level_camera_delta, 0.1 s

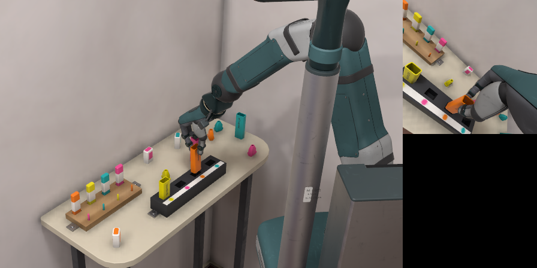R 17 961 1359, 12 99 -3, -74 11 66, 5, tips 15 32 125, 16 60 126, 6 44 69. Base. Camera 1083, 2 56 83, 100 -3 0

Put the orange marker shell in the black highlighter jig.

R501505501500500500495t502506499i501494498m500500500 B500500500
